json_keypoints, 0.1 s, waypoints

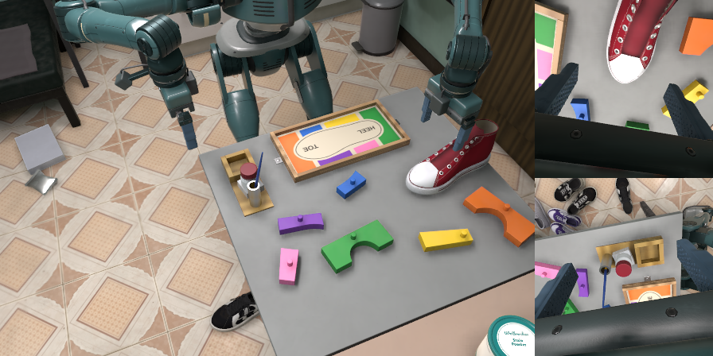R 449 -351 981, 0 0 -100, -100 -7 0, 110. L 592 193 889, 0 1 -100, 99 16 0, 95. Base. Camera 1176 -378 1647, -61 17 -77, 33 94 -6
{"right": {"points": [448.9, -351.6, 1101.3, 514.1, -346.4, 981.5, 384.4, -355.9, 981.1]}, "left": {"points": [592.1, 191.9, 1009.1, 648.6, 201.5, 889.0, 535.0, 183.6, 889.2]}, "base": [0.0, 0.0, 0.000]}

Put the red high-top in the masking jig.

{"right": {"points": [449.2, -349.8, 1101.3, 514.0, -344.2, 981.3, 384.5, -355.5, 981.2]}, "left": {"points": [592.8, 235.2, 1009.6, 649.4, 244.7, 889.6, 535.9, 226.7, 889.6]}}
